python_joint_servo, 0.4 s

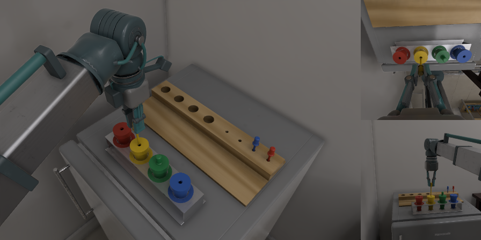R joints -16 100 132 135 0 -100 16, 736 203 180, 0 1 -100, 1 -100 -1, 12. Torso joints 637. Camera 516 -172 652, 47 49 -74, 71 -70 -1
arm.servo_j([-0.286, 1.752, 0.132, 0.135, 0.006, -1.752, 0.279])
arm.gripper.move(0.012)
torso.move(0.637)

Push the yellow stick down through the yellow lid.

arm.servo_j([-0.286, 1.682, 0.128, 0.131, 0.006, -1.682, 0.279])
arm.gripper.move(0.009)
